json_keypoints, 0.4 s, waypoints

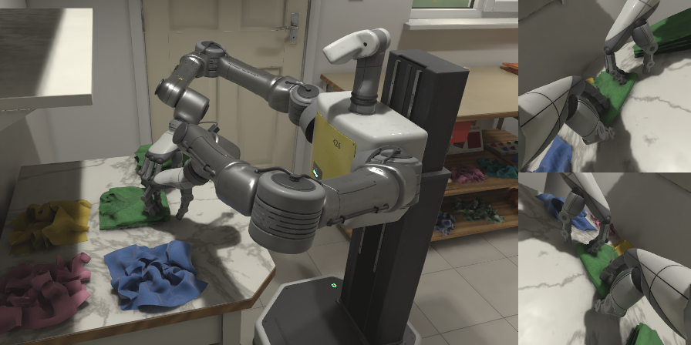R 541 -134 824, 12 8 -99, 80 58 14, 41, tips 14 23 134, 25 80 136, 7 79 136, -12 80 132. L 546 -8 829, 11 -9 -99, -80 58 -14, 41, tips 14 -22 134, 25 -79 135, 6 -79 135, -11 -80 132. Base. Camera 656 927 1457, -30 -82 -49, -95 31 5
{"right": {"points": [526.7, -143.4, 942.5, 516.2, -151.3, 819.4, 565.0, -116.2, 828.0], "thumb": [13.9, 22.5, 134.2], "index": [25.1, 79.5, 135.6], "middle": [6.9, 79.5, 135.6], "ring": [-11.7, 80.0, 131.7]}, "left": {"points": [532.5, 2.8, 947.4, 521.5, 9.9, 824.2, 570.5, -25.7, 833.0], "thumb": [13.9, -22.1, 134.3], "index": [24.7, -79.4, 135.4], "middle": [6.3, -79.5, 135.4], "ring": [-11.3, -80.2, 131.5]}, "base": [0.0, 0.0, 0.000]}

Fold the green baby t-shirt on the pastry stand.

{"right": {"points": [527.6, -142.8, 939.0, 520.1, -148.6, 816.4, 562.9, -117.8, 823.9], "thumb": [15.0, 29.7, 133.2], "index": [24.1, 75.2, 134.6], "middle": [6.9, 77.1, 134.6], "ring": [-11.7, 73.7, 131.7]}, "left": {"points": [532.9, 2.0, 944.6, 524.3, 6.9, 822.0, 567.7, -24.4, 829.6], "thumb": [14.9, -29.5, 133.3], "index": [24.6, -76.4, 135.4], "middle": [6.3, -77.4, 135.4], "ring": [-11.3, -74.1, 131.5]}, "base": [0.7, -0.1, 0.000]}
